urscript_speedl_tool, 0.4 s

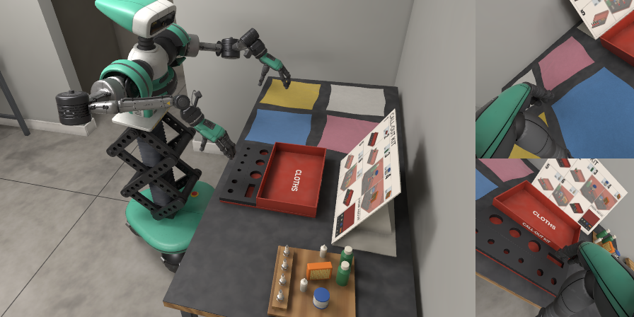R -115 823 1071, 0 100 0, 96 0 -28, 96, tips 15 -12 123, 21 106 124, 4 106 125, -13 107 122, -28 104 102. L 114 786 1471, 0 100 0, -96 0 28, 96, tips 15 12 123, 21 -106 124, 4 -106 125, -13 -107 122, -28 -104 102. Base. Camera 975, -3 63 78, 100 5 0

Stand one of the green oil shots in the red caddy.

speedl(in_tool([0.000, -0.001, -0.001, 0.00, 0.00, 0.00]), a=5) # right
rq_move(0) # right
set_thumb([0.000, 0.000, 0.000]) # right
set_index([0.000, 0.000, 0.000]) # right
set_middle([0.000, 0.000, 0.000]) # right
set_ring([0.000, 0.000, 0.000]) # right
set_little([0.000, 0.000, 0.000]) # right
speedl(in_tool([0.000, 0.000, 0.000, 0.00, 0.00, 0.00]), a=5) # left
rq_move(0) # left
set_thumb([0.000, 0.000, 0.000]) # left
set_index([0.000, 0.000, 0.000]) # left
set_middle([0.000, 0.000, 0.000]) # left
set_ring([0.000, 0.000, 0.000]) # left
set_little([0.000, 0.000, 0.000]) # left
set_base([-0.002, -0.215, 0.214])
